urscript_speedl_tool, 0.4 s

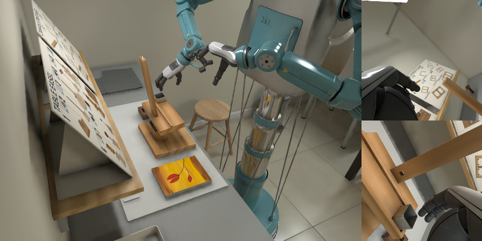R -21 646 1129, -9 93 37, -90 9 -44, 70, tips 15 4 125, 21 89 126, 4 89 126. L 92 403 821, -50 82 28, 71 57 -41, 72, tips 15 12 123, 16 -105 124, 6 -44 76. Camera 895, 3 60 80, 100 -5 0

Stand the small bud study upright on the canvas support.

speedl(in_tool([0.046, -0.004, -0.020, 0.03, 0.05, 0.06]), a=5) # right
rq_move(68) # right
set_thumb([0.000, 0.000, 0.000]) # right
set_index([0.000, 0.000, 0.000]) # right
set_middle([0.000, 0.000, 0.000]) # right
speedl(in_tool([-0.016, 0.027, 0.027, -0.05, 0.05, -0.14]), a=5) # left
rq_move(98) # left
set_thumb([0.000, -0.027, 0.002]) # left
set_index([-0.003, 0.028, 0.002]) # left
set_middle([0.001, 0.001, -0.003]) # left
